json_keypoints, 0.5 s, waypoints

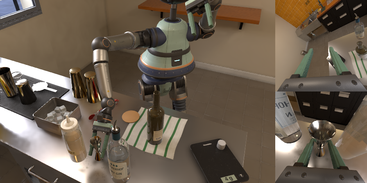R 578 -594 40, 70 -44 -57, -54 -84 -2, 44. L 549 -146 531, 84 -27 -47, -52 -65 -56, 52. Camera 1181 -593 821, -75 24 -61, 32 95 -2
{"right": {"points": [493.8, -541.9, 108.3, 594.9, -567.4, 40.9, 560.2, -621.2, 39.6]}, "left": {"points": [447.6, -113.8, 587.1, 529.9, -169.4, 510.7, 567.3, -122.4, 551.1]}}

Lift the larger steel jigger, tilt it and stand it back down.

{"right": {"points": [493.3, -542.6, 108.2, 582.9, -585.9, 40.4, 572.2, -602.8, 40.0]}, "left": {"points": [448.1, -114.6, 586.1, 530.4, -170.1, 509.6, 567.9, -123.2, 550.0]}}
